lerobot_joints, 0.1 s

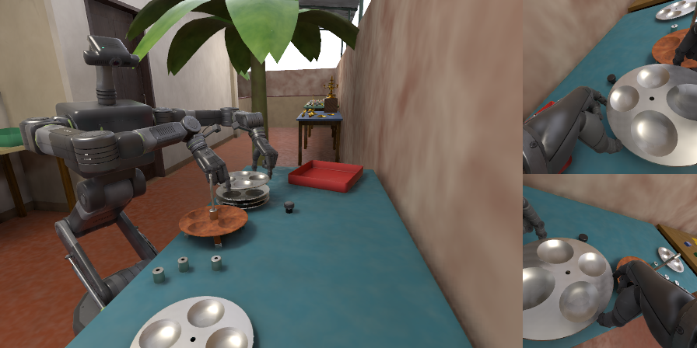R joints 96 0 -87 96 -132 95 -71, 493 129 91, 4 19 -98, 97 -22 0, 50, tips 12 4 124, 13 93 126, 6 44 73, -10 40 65, -21 39 58. L joints 95 72 -84 106 84 -53 26, 533 309 90, -4 -20 -98, -98 22 0, 49, tips 12 -3 124, 13 -92 126, 6 -44 72, -10 -40 65, -21 -39 58. Torso joints 175. Base. Camera 1149 -514 407, -57 76 -30, 81 59 -3
{"right_j1.pos": 96.2, "right_j2.pos": 0.3, "right_j3.pos": -87.0, "right_j4.pos": 96.0, "right_j5.pos": -131.9, "right_j6.pos": 94.8, "right_j7.pos": -70.6, "right_grip.pos": 52, "right_thumb_x.pos": 11.8, "right_thumb_y.pos": 3.5, "right_thumb_z.pos": 123.8, "right_index_x.pos": 13.3, "right_index_y.pos": 92.7, "right_index_z.pos": 125.7, "right_middle_x.pos": 5.8, "right_middle_y.pos": 43.7, "right_middle_z.pos": 72.8, "right_ring_x.pos": -9.9, "right_ring_y.pos": 40.3, "right_ring_z.pos": 64.5, "right_little_x.pos": -21.2, "right_little_y.pos": 39.4, "right_little_z.pos": 58.4, "left_j1.pos": 94.7, "left_j2.pos": 72.5, "left_j3.pos": -84.4, "left_j4.pos": 105.6, "left_j5.pos": 84.2, "left_j6.pos": -52.6, "left_j7.pos": 25.8, "left_grip.pos": 52, "left_thumb_x.pos": 12.0, "left_thumb_y.pos": -3.5, "left_thumb_z.pos": 123.7, "left_index_x.pos": 13.4, "left_index_y.pos": -92.4, "left_index_z.pos": 125.5, "left_middle_x.pos": 6.1, "left_middle_y.pos": -43.6, "left_middle_z.pos": 72.3, "left_ring_x.pos": -9.5, "left_ring_y.pos": -40.4, "left_ring_z.pos": 64.7, "left_little_x.pos": -20.9, "left_little_y.pos": -39.4, "left_little_z.pos": 58.5, "t1.pos": 174.9, "forward.pos": 0.0, "left.pos": 0.0, "turn_left.pos": 0.0}

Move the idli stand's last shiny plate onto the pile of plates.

{"right_j1.pos": 94.2, "right_j2.pos": -0.1, "right_j3.pos": -89.4, "right_j4.pos": 95.5, "right_j5.pos": -134.2, "right_j6.pos": 92.8, "right_j7.pos": -69.1, "right_grip.pos": 49, "right_thumb_x.pos": 15.3, "right_thumb_y.pos": 5.4, "right_thumb_z.pos": 124.1, "right_index_x.pos": 15.1, "right_index_y.pos": 91.2, "right_index_z.pos": 125.8, "right_middle_x.pos": 5.8, "right_middle_y.pos": 43.7, "right_middle_z.pos": 72.7, "right_ring_x.pos": -10.0, "right_ring_y.pos": 40.4, "right_ring_z.pos": 65.0, "right_little_x.pos": -20.9, "right_little_y.pos": 39.4, "right_little_z.pos": 58.3, "left_j1.pos": 91.6, "left_j2.pos": 72.7, "left_j3.pos": -85.2, "left_j4.pos": 105.2, "left_j5.pos": 83.6, "left_j6.pos": -48.8, "left_j7.pos": 24.5, "left_grip.pos": 48, "left_thumb_x.pos": 15.5, "left_thumb_y.pos": -5.7, "left_thumb_z.pos": 124.0, "left_index_x.pos": 15.1, "left_index_y.pos": -90.9, "left_index_z.pos": 125.4, "left_middle_x.pos": 6.2, "left_middle_y.pos": -43.6, "left_middle_z.pos": 72.5, "left_ring_x.pos": -9.6, "left_ring_y.pos": -40.5, "left_ring_z.pos": 64.5, "left_little_x.pos": -21.3, "left_little_y.pos": -38.6, "left_little_z.pos": 58.7, "t1.pos": 175.0, "forward.pos": -0.1, "left.pos": 0.1, "turn_left.pos": 0.0}
